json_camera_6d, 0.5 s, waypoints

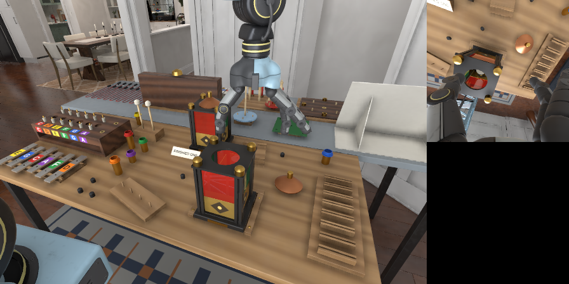R 101 -40 594, 5 84 53, 99 3 -14, 141, tips 0 -83 177, 30 125 157, 0 81 179, -30 125 157. Base. Camera 541, -4 -85 -53
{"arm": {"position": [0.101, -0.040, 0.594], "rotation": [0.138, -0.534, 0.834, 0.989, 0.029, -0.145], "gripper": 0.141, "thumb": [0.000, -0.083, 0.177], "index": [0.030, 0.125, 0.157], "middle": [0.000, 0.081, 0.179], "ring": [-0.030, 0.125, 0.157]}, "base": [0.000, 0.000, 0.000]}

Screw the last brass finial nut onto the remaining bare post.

{"arm": {"position": [0.102, -0.040, 0.594], "rotation": [-0.013, -0.534, 0.846, 0.999, -0.051, -0.017], "gripper": 0.108, "thumb": [0.000, -0.069, 0.176], "index": [0.030, 0.125, 0.157], "middle": [0.000, 0.061, 0.178], "ring": [-0.030, 0.124, 0.157]}, "base": [0.000, 0.000, 0.000]}
